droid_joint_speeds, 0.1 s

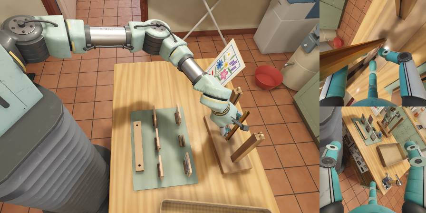R joints 17 65 19 134 -89 96 -140, 329 -237 373, 24 80 -55, 96 -27 3, 142, tips 0 -82 147, 71 41 147, -71 41 147. L joints 73 49 -81 77 -151 87 -74, 638 440 121, 36 28 -89, 19 -96 -23, 28, tips 0 22 146, 19 -11 146, -19 -10 146. Torso joints 446. Base. Camera 565 -2 802, -25 48 -84, 88 48 1

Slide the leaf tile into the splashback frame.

[0.00, 0.00, 0.01, 0.01, 0.00, 0.00, 0.00, 0.00, 0.000, 0.000, 0.000, 0.000, 0.000, 0.000, 0.000, 0.000, 0.000, 0.23, 0.26, 0.12, 0.31, 0.31, 0.17, -0.23, 0.80, 0.000, 0.000, 0.000, -0.003, -0.002, 0.014, 0.000, 0.000, 0.000, 0.000, 0.000, 0.000, 0.00]
